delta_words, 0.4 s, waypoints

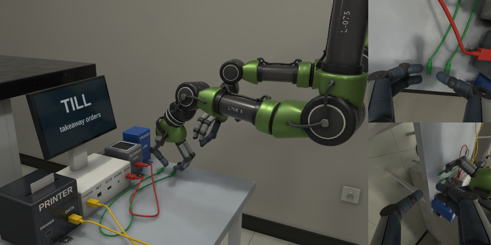R 55 389 1011, -54 68 -49, -32 -71 -63, 25, tips 0 -22 145, 12 20 147, -12 20 147. L -35 437 903, 1 100 2, -90 0 44, 23, tips 0 20 129, 12 -19 131, -12 -20 130. Base. Camera 461, 0 31 95, 100 0 0

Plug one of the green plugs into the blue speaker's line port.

R right 0 open 1t500501500i500499500 L down 8 near 1 tipaway 0 close 5t500499501i500502500m500502500 B500500500
